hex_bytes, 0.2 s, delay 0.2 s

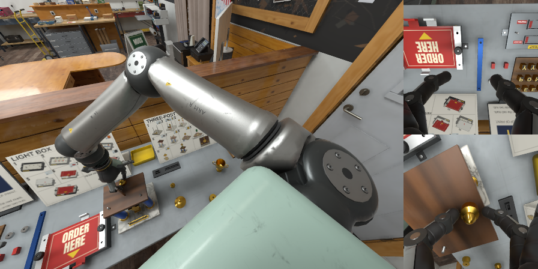R -351 588 238, 0 100 -1, -9 1 100, 31, tips 0 -25 145, 23 96 135, 0 23 147, -23 95 135. L -673 522 -39, 0 100 0, -94 0 -34, 55, tips 0 37 145, 23 -102 129, 0 -36 147, -23 -103 129. Base. Camera 784, 0 75 66, 100 0 0

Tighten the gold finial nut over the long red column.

800800800800800800C708008118008007F18048007EC80180080E7FD8008008008008008008EE800800800800800800800800800800800800800800800
